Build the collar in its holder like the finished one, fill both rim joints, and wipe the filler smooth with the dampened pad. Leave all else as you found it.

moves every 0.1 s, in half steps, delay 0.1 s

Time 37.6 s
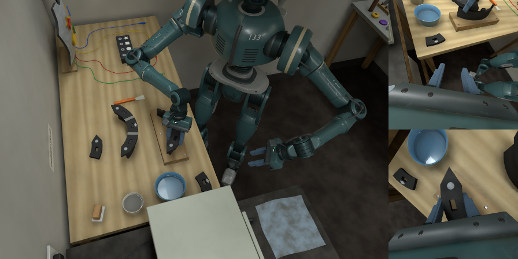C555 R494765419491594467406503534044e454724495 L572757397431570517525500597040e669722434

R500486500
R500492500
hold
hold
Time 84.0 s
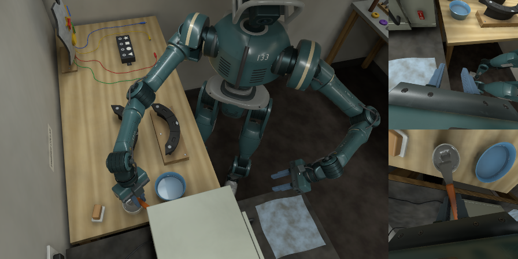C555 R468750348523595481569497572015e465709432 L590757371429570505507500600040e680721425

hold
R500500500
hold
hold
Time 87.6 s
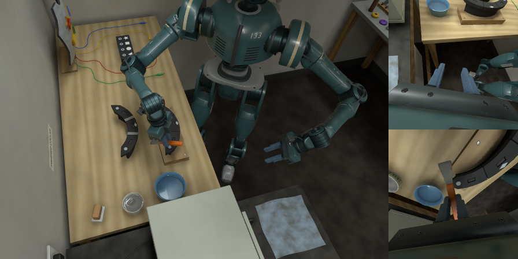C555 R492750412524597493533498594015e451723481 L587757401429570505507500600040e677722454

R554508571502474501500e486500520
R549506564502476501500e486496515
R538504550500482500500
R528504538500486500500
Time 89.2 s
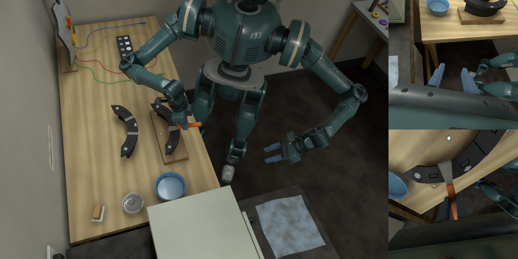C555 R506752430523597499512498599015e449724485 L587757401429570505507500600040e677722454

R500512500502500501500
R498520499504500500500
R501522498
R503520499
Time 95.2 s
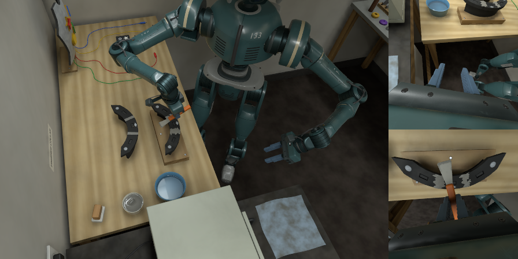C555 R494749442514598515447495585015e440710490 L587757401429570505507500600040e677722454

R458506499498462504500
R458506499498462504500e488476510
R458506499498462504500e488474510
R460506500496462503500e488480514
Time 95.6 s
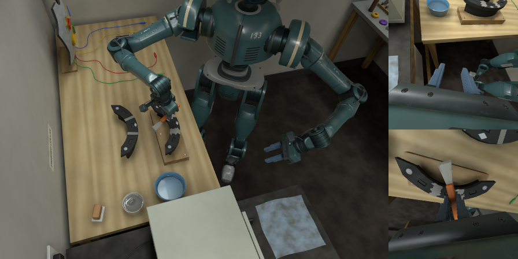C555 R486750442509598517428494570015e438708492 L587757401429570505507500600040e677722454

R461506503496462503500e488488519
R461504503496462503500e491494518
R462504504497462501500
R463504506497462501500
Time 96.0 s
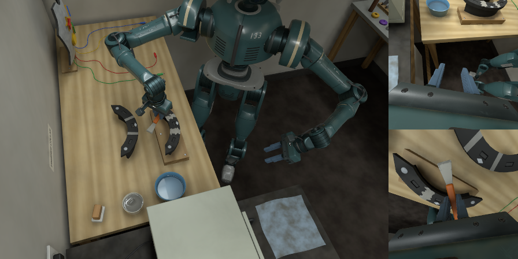C555 R477751442502599516412495547015e436705495 L587757401429570505507500600040e677722454

R462506508497462501500
R465506507497462501500
R467504508497462501500
R468504511497462501500
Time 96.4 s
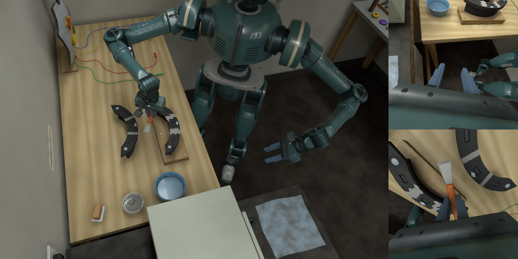C555 R469752444498599514402495521015e434704500 L587757401429570505507500600040e677722454

R468504511496462500500
R467504513496462500500
R469502514496462498500
R471504514498462499500
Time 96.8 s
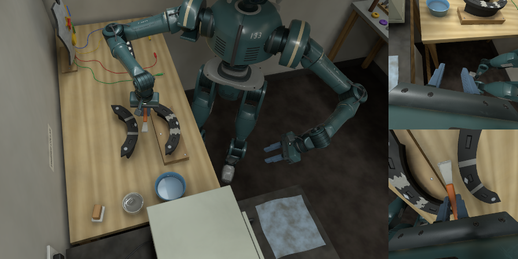C555 R462753446494599510401495490015e431702509 L587757401429570505507500600040e677722454

R472504515498462499500
R473504518496462498500
R473504518496462498500
R475506519496462498500
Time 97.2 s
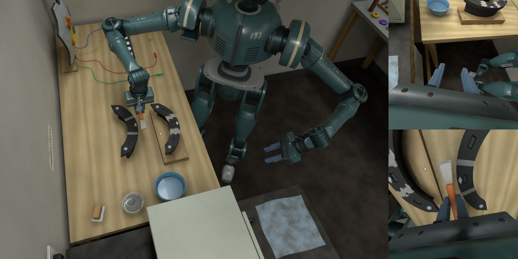C555 R456754450493600506406496466015e430700514 L587757401429570505507500600040e677722454

R474506521497462496500
R475504523497462496500
R477504524497462496500
R479506525499462497500
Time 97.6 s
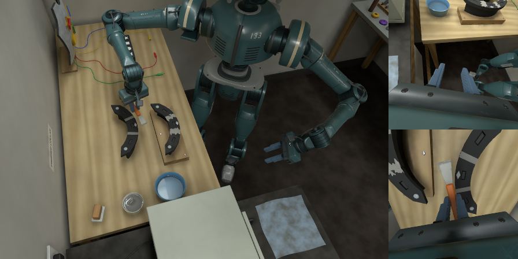C555 R451755454494600502419497441015e429697523 L587757401429570505507500600040e677722454

R480508526499462497500
R480508528499462497500
R480508531497462496500
R480508531497462496500
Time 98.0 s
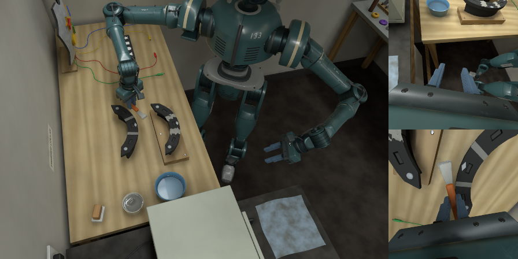C555 R446757460497600499442497419015e430693534 L587757401429570505507500600040e677722454

R482508531500464496500
R484510532500464496500
R483512534500462496500
R484512537500462496500
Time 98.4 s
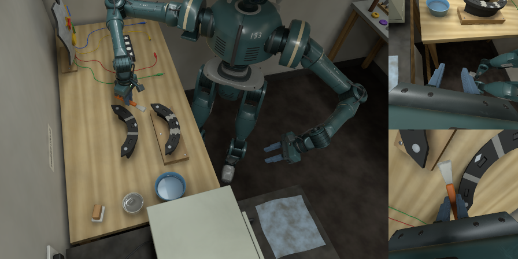C555 R443758466500600498463498407015e431690540 L587757401429570505507500600040e677722454

R485514539500462496500
R487516540500462496500
R489518541500462496500
R487520540500462496500
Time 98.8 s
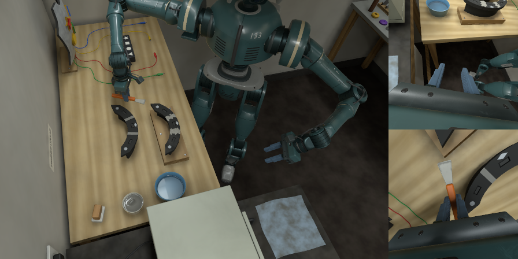C555 R439761475504600498490498400015e433686547 L587757401429570505507500600040e677722454

R488526543502462496500
R489534546502462496500
R491546545503464495500
R492556539502468496500
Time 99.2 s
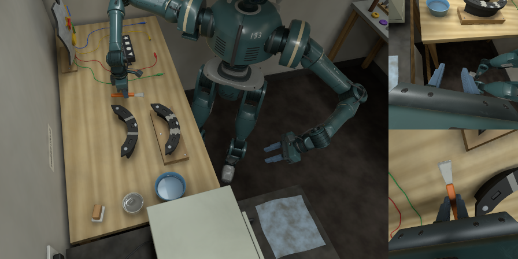C555 R437768485508600500521499402015e435682552 L587757401429570505507500600040e677722454

R496562527501480498500
R499560515501490498500
R500548504
R500532500500498500500
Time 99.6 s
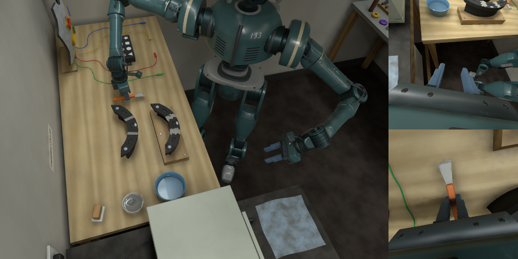C555 R436780490509600502534499406015e434684550 L587757401429570505507500600040e677722454

R500516500
hold
hold
R500500500499500502523
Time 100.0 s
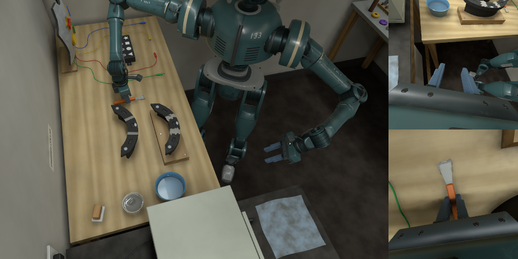C555 R436784490510599503534499406015e433686548 L588757401429570505507500600040e677722454

hold
hold
hold
hold
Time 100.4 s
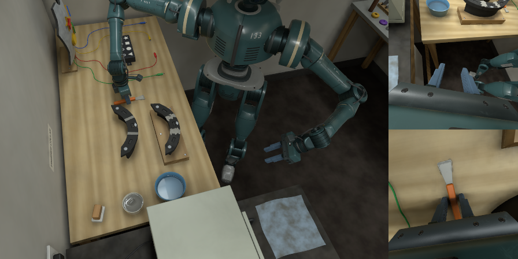C555 R436784490509600502535499406033e433686549 L587757401429570505507500600040e677722454

hold
R500496500
R498474499
R498448499
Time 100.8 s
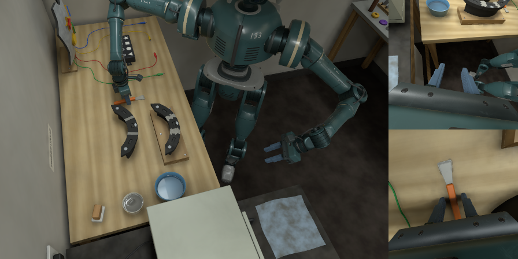C555 R436784490509600502534499406038e434685549 L587757401429570505507500600040e677722454

R498424499
R498410499
R500414500e517482533
R500426500
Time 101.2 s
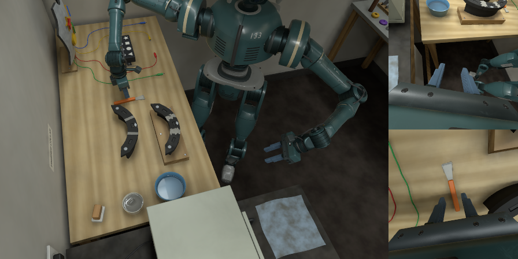C555 R435766490509600502534499406038e437679556 L587757401429570505507500600040e677722454

R498442499
R498460499
R500480500
hold
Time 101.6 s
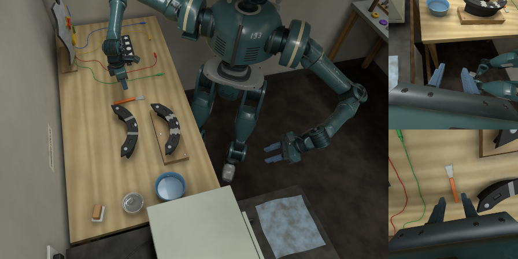C555 R436756490509600502534499406038e439678559 L587757401429570505507500600040e677722454

hold
hold
B502501505
B509505518
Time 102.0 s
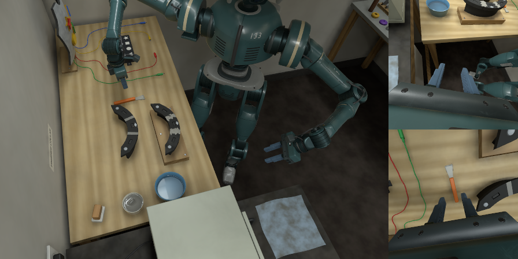C555 R436755490509600502535499406038e439678559 L587757401429570505507500600040e677722454

B517511535
B524516551
B528518561
B529519563
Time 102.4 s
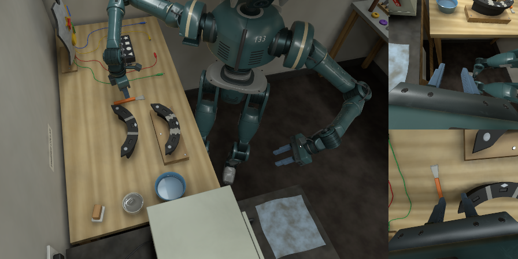C555 R440755471509600503543499410038e437678540 L600757397429570498498500600040e684722458

B526517558
B521514545
B513508529
hold
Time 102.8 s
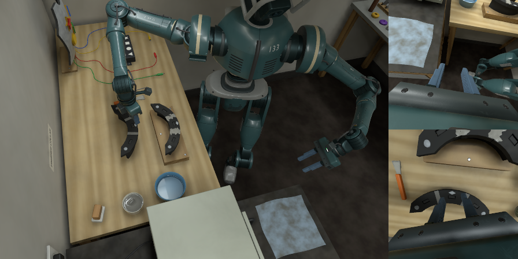C555 R454755437509600505558499418038e439678505 L624757391430570486481500598040e697722466

hold
hold
hold
hold
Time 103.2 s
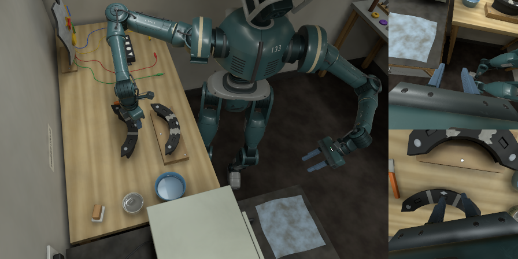C555 R455755435509600505559499419038e439678502 L626757392430570485479500598040e698722467

hold
hold
R494496481502516496500
R488490461505530494506
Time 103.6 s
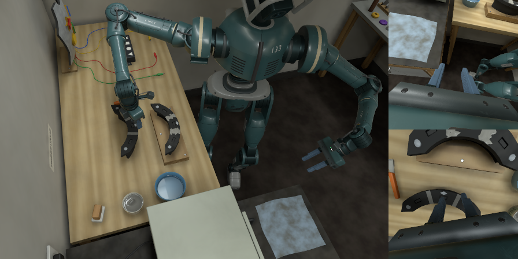C555 R456755435509600505559499419038e439678502 L626757391430570485479500598040e698722467

R486490451506536492500
R486492451504538491510
R486492451504538493500
R486492451504538493500
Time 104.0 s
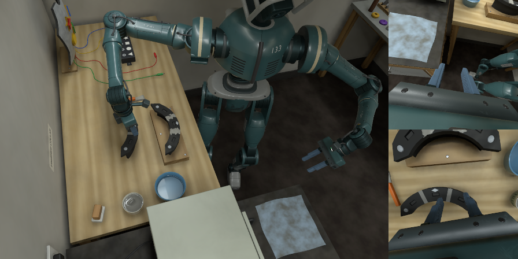C555 R453753425516599505538499407052e438682495 L626757391430570485479500598040e698722467

R487492449502538492500
R485494448500538491500
R485494448500536491500
R486496451500536491500
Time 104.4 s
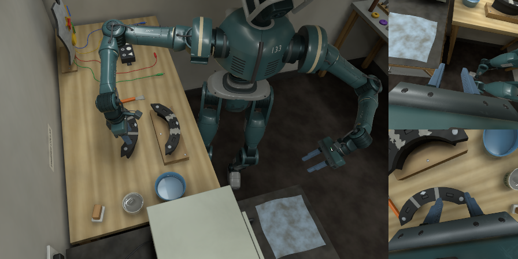C555 R450751415523597501510499401052e437686487 L626757391430570485479500598040e698722467

R486496451500538491500
R485496448500538491500
R485496448497536492500
R485498448497536492500
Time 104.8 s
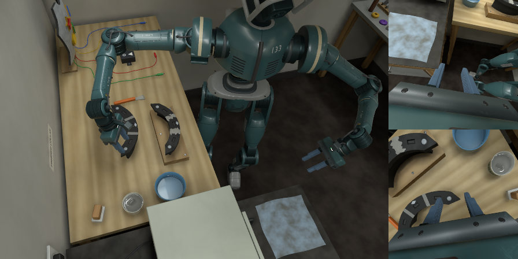C555 R447750402530595493479500402052e437691479 L626757391430570485479500598040e698722467

R485498448497538492500
R485500446495538491500
R484500447495538493500
R484500447495538493500
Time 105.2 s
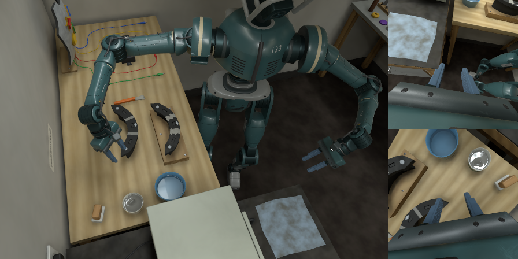C555 R443750391533593482453500412052e438694474 L626757391430570485479500598040e698722467

R484500447495536493500
R484502447495536493500
R484504447492538494500
R484504447492538494500
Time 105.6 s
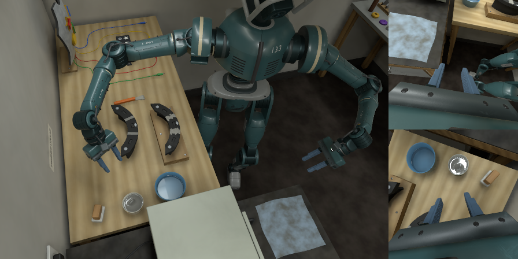C555 R440750381532590472434500425052e439696469 L626757391430570485479500598040e698722467

R483506449492536494500
R482506446492536494500
R482510446491538496500
R480510446491538496500e508504475
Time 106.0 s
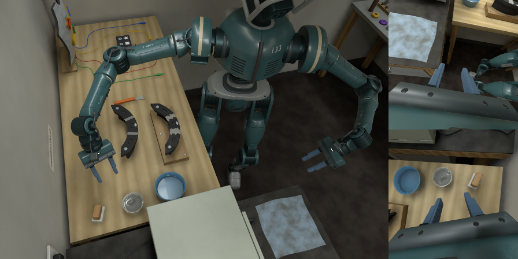C555 R436751369526587457414500449052e441700464 L626757391430570485479500598040e698722467

R479514447492538498500
R481516448490536497500
R481524448490536497500
R480530450490538497500
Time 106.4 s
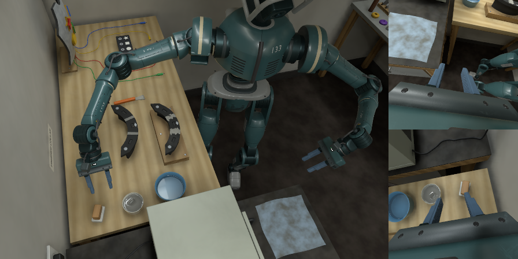C555 R432754359516583447404500471052e443701459 L626757391430570485479500598040e698722467

R479542452489536499500
R483554458491532500500
R488554470496522500500
R495544484497512501500
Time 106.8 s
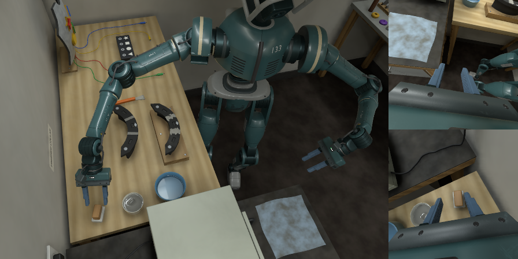C555 R427764348501579439400501499052e448707451 L626757391430570485479500598040e698722467

R497524496
R499508502
hold
R500500500
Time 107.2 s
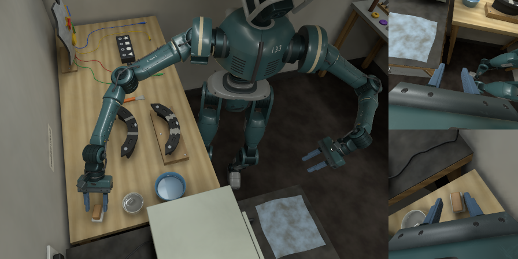C555 R426769347498579438400500503052e449708450 L626757391430570485479500598040e698722467

R498502499500500500496
R496514496500502500500
R493526492
R495530493501502498500
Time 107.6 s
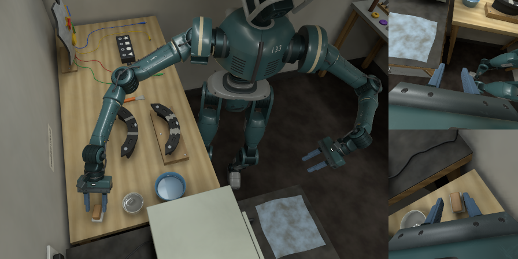C555 R426770347498579438400500503048e449709449 L626757391430570485479500598040e698722467

R496528494500502500496
R498524495
R500520496
R499512497
